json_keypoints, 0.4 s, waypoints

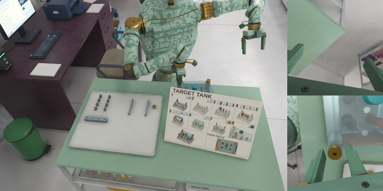R 400 -70 115, 0 0 -100, 99 -15 0, 36. L 428 378 232, 38 0 -92, 0 100 0, 110. Base. Camera 1312 -477 1056, -67 13 -73, 28 96 -8
{"right": {"points": [400.1, -69.6, 234.9, 372.3, -65.5, 114.9, 428.0, -74.2, 114.9]}, "left": {"points": [381.5, 378.4, 342.4, 427.6, 443.1, 231.3, 427.7, 313.1, 231.8]}, "base": [0.0, 0.0, 0.000]}

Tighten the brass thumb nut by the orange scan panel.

{"right": {"points": [400.0, -69.3, 234.7, 389.9, -68.0, 114.7, 410.1, -71.2, 114.7]}, "left": {"points": [381.9, 378.7, 343.2, 427.3, 443.2, 231.8, 427.1, 313.2, 232.4]}, "base": [0.1, 0.1, 0.000]}
